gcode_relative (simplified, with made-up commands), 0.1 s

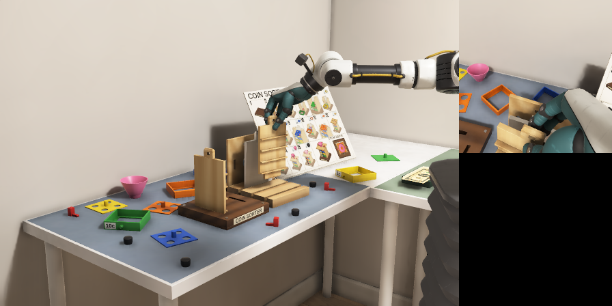R 510 -548 209, 30 35 -88, 80 -59 4, 3, tips 15 39 125, 23 58 125, 6 56 126, -10 41 57, -21 41 51. Base. Camera 339 992 516, 18 -95 -24, -98 -19 -1

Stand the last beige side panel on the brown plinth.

G91 G1 X3.2 Y4.9 Z0.0 A0.0 B0.1 C-3.5 S0.0
M100 (ring) 0.4 1.7 -0.7
